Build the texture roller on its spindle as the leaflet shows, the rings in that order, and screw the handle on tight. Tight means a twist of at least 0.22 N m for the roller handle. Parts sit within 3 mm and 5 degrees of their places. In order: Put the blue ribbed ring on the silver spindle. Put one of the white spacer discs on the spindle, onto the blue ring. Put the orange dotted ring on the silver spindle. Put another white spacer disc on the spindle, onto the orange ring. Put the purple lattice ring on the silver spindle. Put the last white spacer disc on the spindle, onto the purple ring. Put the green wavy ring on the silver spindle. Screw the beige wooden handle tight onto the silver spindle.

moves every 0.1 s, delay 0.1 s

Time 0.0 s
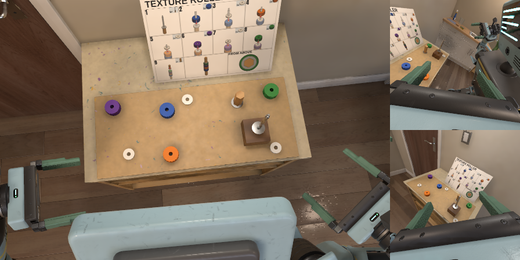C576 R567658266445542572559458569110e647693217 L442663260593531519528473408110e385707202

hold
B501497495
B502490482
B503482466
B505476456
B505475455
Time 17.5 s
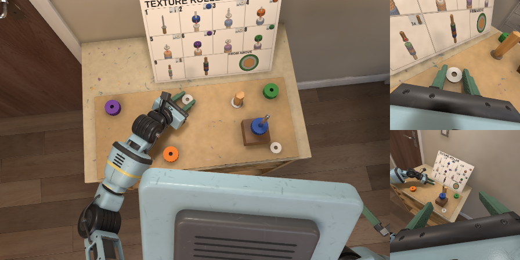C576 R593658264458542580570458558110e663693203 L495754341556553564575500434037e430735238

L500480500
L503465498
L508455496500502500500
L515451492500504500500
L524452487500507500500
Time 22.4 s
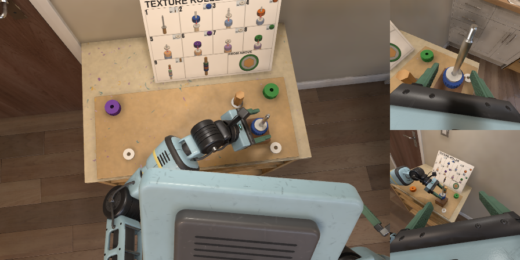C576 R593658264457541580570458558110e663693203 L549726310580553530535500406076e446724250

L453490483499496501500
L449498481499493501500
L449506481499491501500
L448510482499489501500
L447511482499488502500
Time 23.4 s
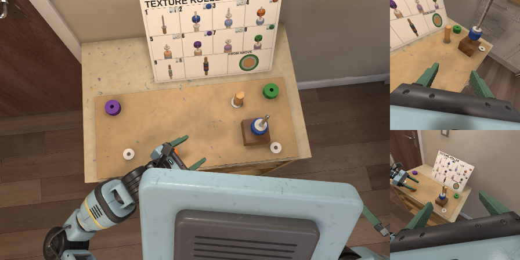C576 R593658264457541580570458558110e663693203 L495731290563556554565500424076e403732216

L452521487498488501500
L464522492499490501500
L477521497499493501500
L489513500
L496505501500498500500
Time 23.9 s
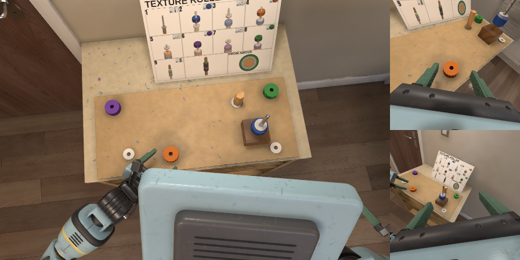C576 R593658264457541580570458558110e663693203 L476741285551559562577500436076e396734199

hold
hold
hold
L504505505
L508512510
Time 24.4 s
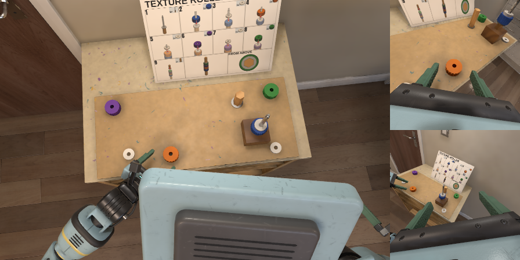C576 R593658264458542580570458558110e663693203 L476742285551559563578500437076e396734200

L512519514
L513522516
L510520513
L506514508
L502507504
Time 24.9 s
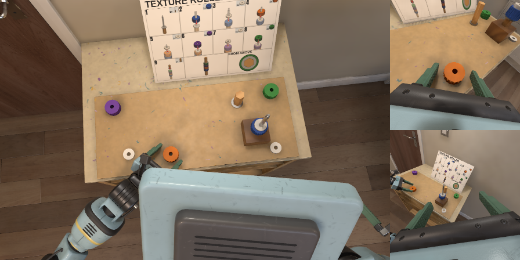C576 R593658264458542580570458558110e663693203 L481752292551559563578500437076e403741204

L501502501
hold
hold
hold
L500500500500500500460
L500500500500500500460
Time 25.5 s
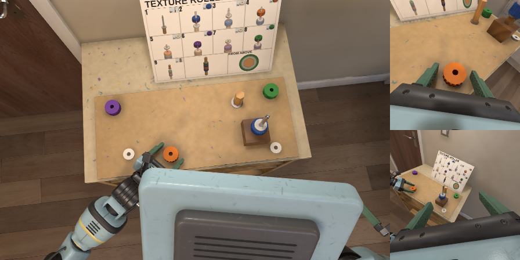C576 R593658264458542580570458558110e663693203 L482753293551559563578500437073e403741204

L500500500500500500460
L500500500500500500460
L500500500500500500490
L500500500500500500490
L500494500500500500490
L500482500
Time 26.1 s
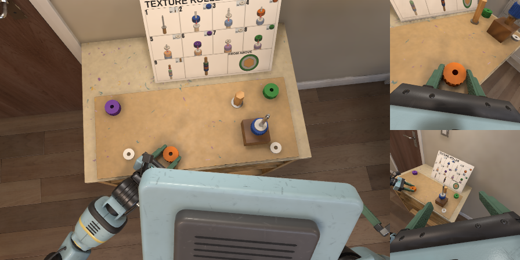C576 R593658264458542580570458558110e663693203 L482753293551559563578500437051e403741204

L503467501500501500500e496485516
L508457502500502500500
L516454504500504500500
L526456506500506500500
L533459508500508500500
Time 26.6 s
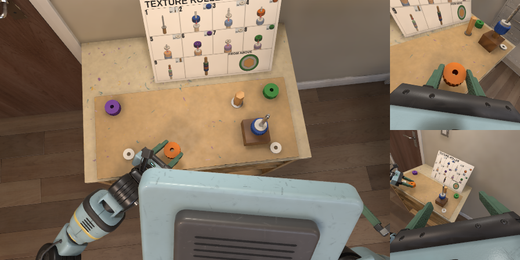C576 R593658264458542580570458558110e663693203 L487733294553559561575500434051e405732218

L537463509500509500500
L539464510500509500500
L539465510500509500500
L540465509500509500500
L539465509500509500500
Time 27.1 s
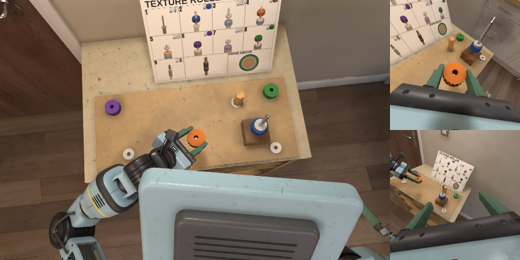C576 R593658264458542580570458558110e663693203 L507713299563559551563500422051e420721240

L539465510501509500500
L539466510501509500500
L542470510500509500500
L545477511500509500500
L548488512500509499500
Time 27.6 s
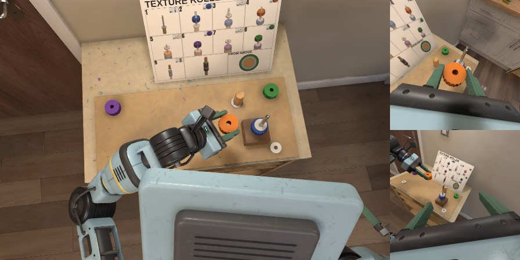C576 R593658264458542580570458558110e663693203 L529695305570560539548500413051e439706254

L549499512501509499500
L543506511501508500500
L532507509500506500500
L519505506500503499500
L508502503
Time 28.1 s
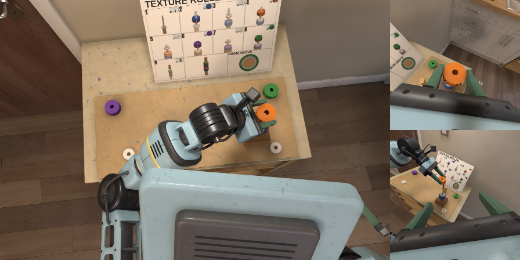C576 R593658264458542580570458558110e663693203 L552696311575560528535500406051e456702258

hold
hold
hold
L500504500
L500508499
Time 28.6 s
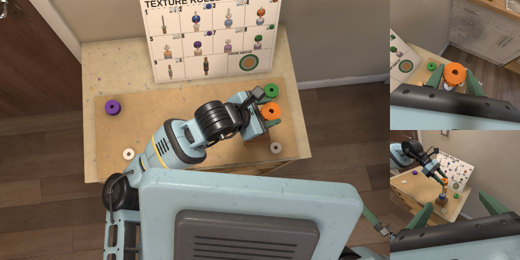C576 R593658264457542580570458558110e663693203 L553696311576559528535500406051e456703258

L500511500
L500512500
L500515500
L499520500
L499529500
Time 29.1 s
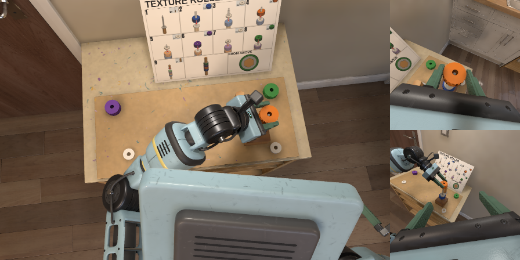C576 R593658264458541580570458558110e663693203 L553704311576559528535500406051e455708257

L500536500
L500539500
L500536500
L500526500
L500516500
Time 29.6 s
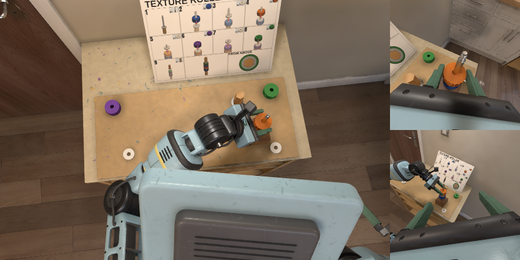C576 R593658264458542580570458558110e663693203 L553723311576559528535500406051e453719253

L500506500
L500502500
hold
hold
L500501500500500501516
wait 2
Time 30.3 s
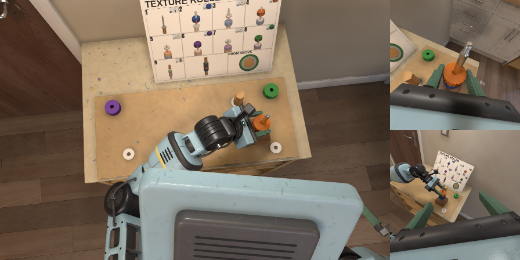C576 R593658264458542580570458558110e663693203 L553724311575559528535500406063e453719253

L500500500
hold
hold
L489495496
L476490491
L463488487500499500500
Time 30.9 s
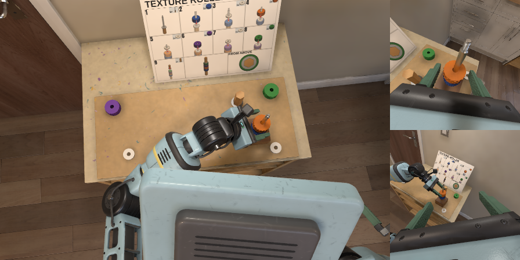C576 R593658264457541580570458558110e663693203 L548722309575559529535500406067e448719252

L455489485500497500500
L450497485500493500500
L448505486499490500500
L448509487499489499500
L448509487500488499500
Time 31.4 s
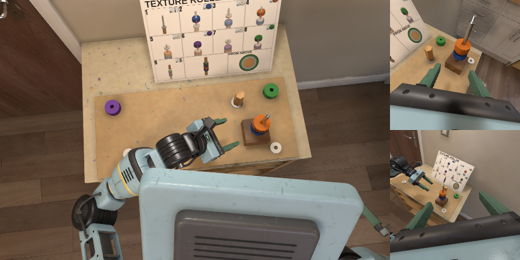C576 R593658264457541580570458558110e663693203 L521722301571559539548500412067e425724242

L448509487500487500500
L448510487500488501500
L448510487500488500500
L448510487499488500500
L448509486499487500500
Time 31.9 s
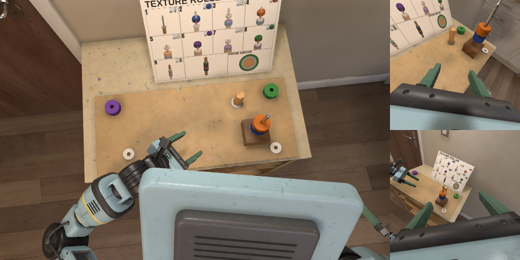C576 R593658264457541580570458558110e663693203 L493727294560559554567500426067e406729222

L448509486500487500500
L447509487500488500500
L448510487500488500500
L448511487500488500500
L448513488500487500500
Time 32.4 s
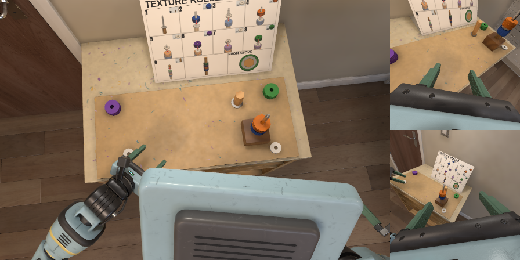C576 R593658264457541580570458558110e663693203 L464732286546559567583500444067e391727196

L449517492500487500500
L453522495500487501500
L465522499500489500500
L477519502500492500500e498497486
L488512503
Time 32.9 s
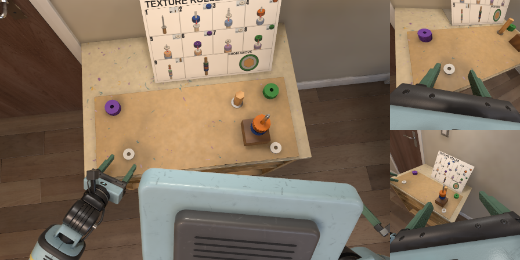C576 R593658264457541580570458558110e663693203 L443742284531559575593500462067e386724178

L497504501
hold
hold
hold
L503506506
L505512512
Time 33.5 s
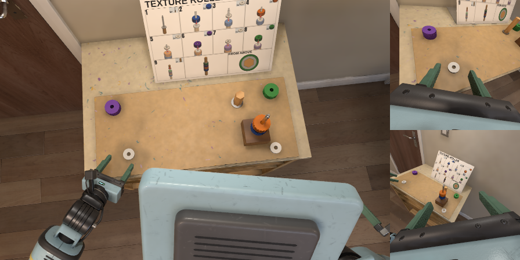C576 R593658264457541580570458558110e663693203 L442744285530559575593500463067e387725179

L507519517
L508522519
L507519515
L504514510
L502508504
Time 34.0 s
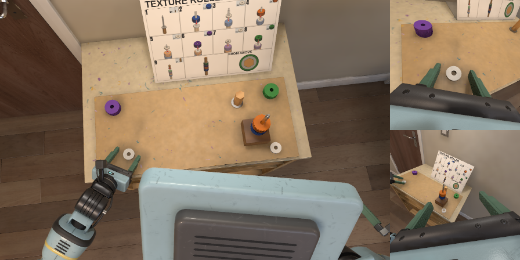C576 R593658264458542580570458558110e663693203 L446754293530559575593500463067e392733186

hold
L500500500
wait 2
L500500500500500500460
L500500500500500500460
L500500500500500500460
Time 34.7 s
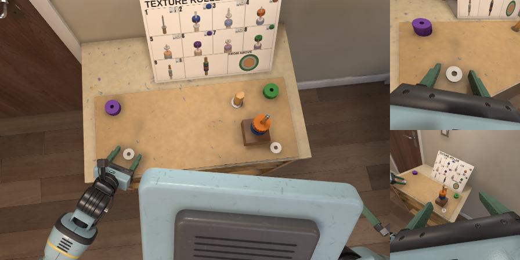C576 R593658264458542580570458558110e663693203 L446755293530559575593500463052e392734186

L500500500500500500460
L500500500500500500490
L500500500500500500490
L500492500500500500490
L500480500
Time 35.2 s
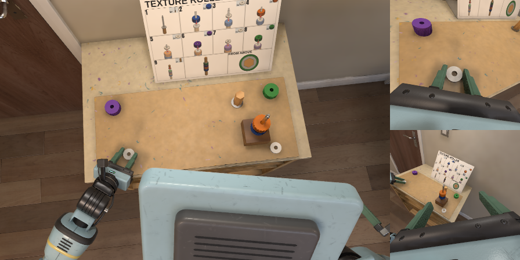C576 R593658264458542580570458558110e663693203 L446754293530559575593500463037e392733186

L504467500500501500500
L512457502500502500500e496487520
L524456504500505500500
L536461506499508500500
L544468508500510500500
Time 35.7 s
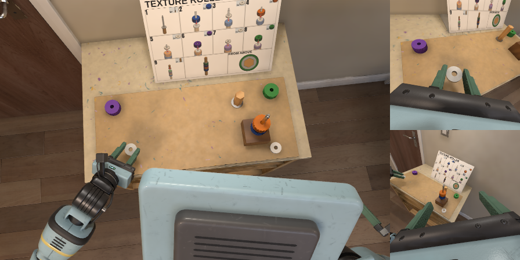C576 R593658264458542580570458558110e663693203 L455733295535559572590500457037e392728199

L548472508500511500500
L549475508500512500500
L549475508500512500500
L549475508500511500500
L549474508500511500500
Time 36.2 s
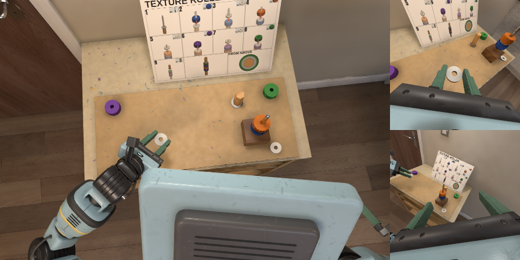C576 R593658264458542580570458558110e663693203 L482719300549559563579500438037e404726223

L549474508500511500500e527483539
L548474508500511499500e528482536
L549475507500511499500e531481534
L549475507500511500500e533480532
L548474508501511500500e535479530
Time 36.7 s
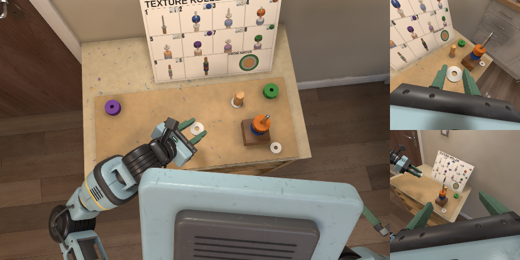C576 R593658264458542580570458558110e663693203 L509705304562559551564500423037e421716243

L548475508501511500500
L550478507500512500500
L552483507500512500500
L552493508500511500500
L552502509501511499500
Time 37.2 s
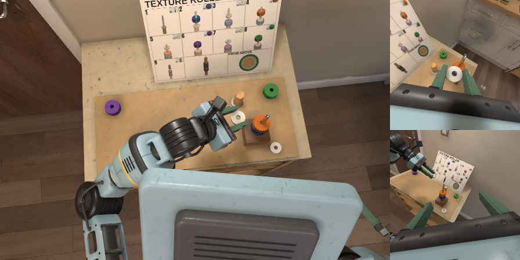C576 R593658264458542580570458558110e663693203 L536695308571560536546500411037e442705255

L546507508501510499500
L535507506500507500500
L521505503500504500500
hold
L501501501
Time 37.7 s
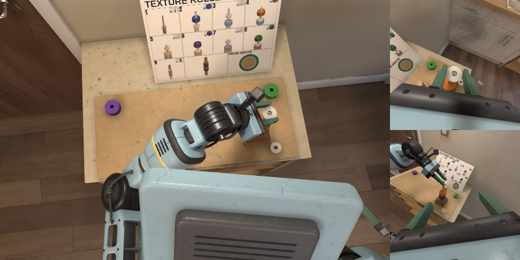C576 R593658264458542580570458558110e663693203 L553698311575560528535500406037e456703258

hold
hold
hold
L500504499
L500509499
L499511500
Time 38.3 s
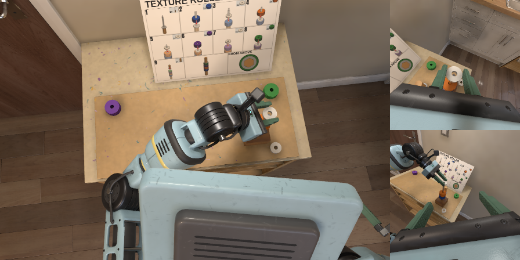C576 R593658264457542580570458558110e663693203 L553700311575559528535500406037e456704258

L499512500
L500517500
L500524500
L500532500
L500536500
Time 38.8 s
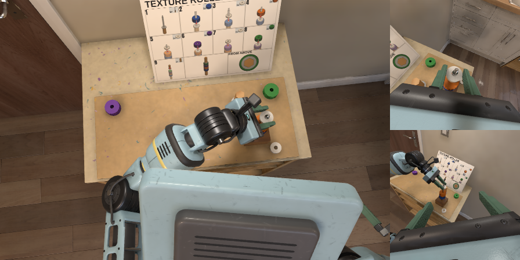C576 R593658264458542580570458558110e663693203 L552711311575559528535500406037e454711256

L500529500
L500517500
L500508500
hold
hold
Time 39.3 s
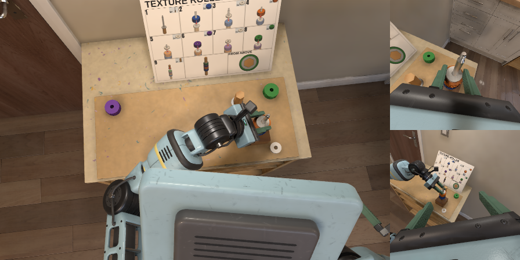C576 R593658264458541580570458558110e663693203 L552720311576559528535500406037e453717254

L500501500500500500538
hold
hold
hold
hold
hold
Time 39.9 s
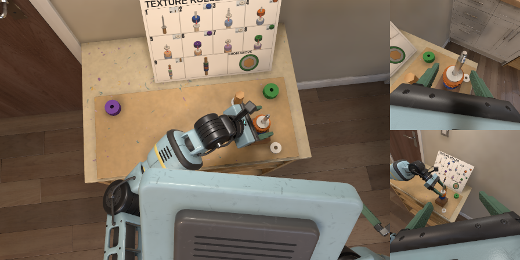C576 R593658264458542580570458558110e663693203 L552720311576559528535500406075e453717254

hold
hold
L489494496
L475489492
L461488489500499500500
L454490490500497500500e464507488
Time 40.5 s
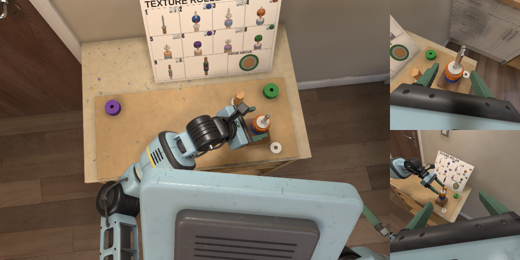C576 R593658264457541580570458558110e663693203 L543716308575559529536500407075e444717252

L449498496500493500500
L447506503500490499500
L446510507500489499500
L446509507500488499500
L446510507500488499500
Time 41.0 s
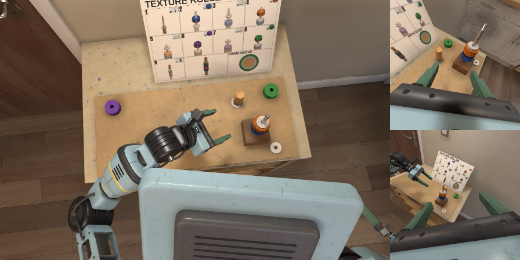C576 R593658264457541580570458558110e663693202 L514718309570558542552500415075e424723242

L446510507500488499500
L446510507500488500500
L446510507501488500500
L446509507501488499500
L445509507500488499500
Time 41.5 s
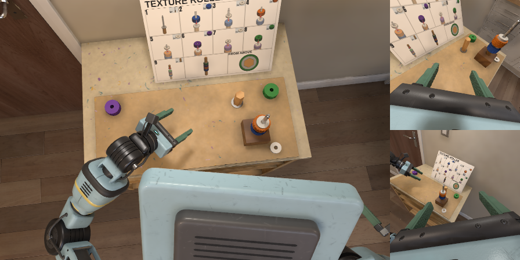C576 R593658264457541580570458558110e663693202 L484724312559557558570500429075e408727227

L445510507501488500500
L446510507501488500500
L445510507501488500500
L445510507500488499500
L446512507501488499500
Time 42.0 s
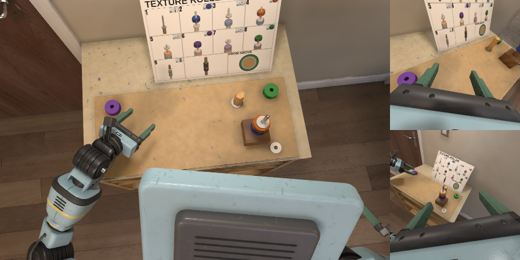C576 R593658264457541580570458558110e663693202 L454729316545555570584500446075e399728213

L447514509501488500500
L449518512501487500500
L454521515501487500500
L465522514500490500500
L478517512500493500500
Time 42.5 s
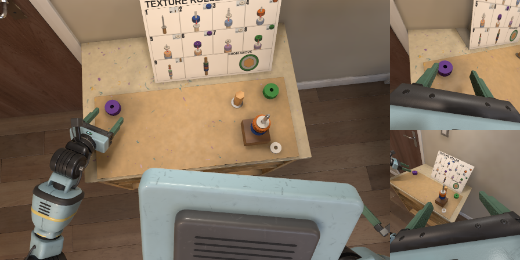C576 R593658264457542580570458558110e663693202 L429739322529554579594500466075e396730207

L490510507501496500500
hold
L500500500
hold
hold
L502506506
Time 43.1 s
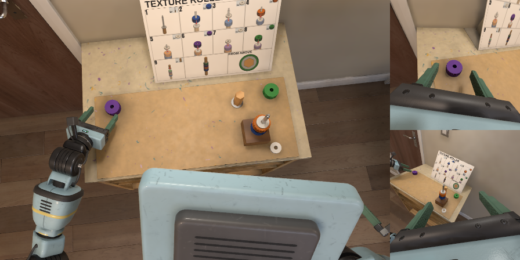C576 R593658264458542580570458558110e663693203 L426742324526554580595500469075e397731207

L505513513
L508519519
L508522520
L506520516
L503515511
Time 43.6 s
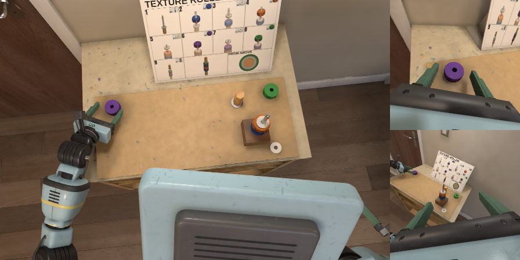C576 R593658264458542580570458558110e663693203 L430750332526554580595500469075e403734214

L501508505
L501503501
hold
hold
hold
L500500500500500500460
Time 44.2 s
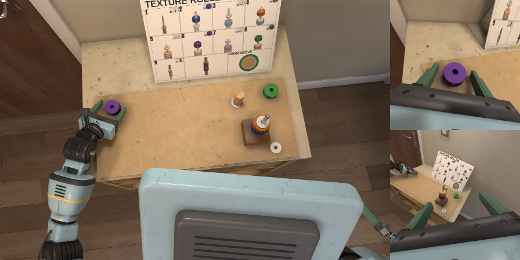C576 R593658264458542580570458558110e663693203 L430753334526554580595500469075e404735215

L500500500500500500460
L500500500500500500460
L500500500500500500460
L500500500500500500490
L500500500500500500490
L500493500500500500490
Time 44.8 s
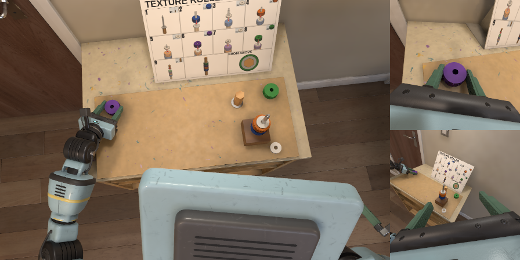C576 R593658264458542580570458558110e663693203 L430753334526554580595500469051e404735215

L500480500
L505466499500501500500
L513456498500503500500
L525456496500505500500
L538462493500508500500e499486513
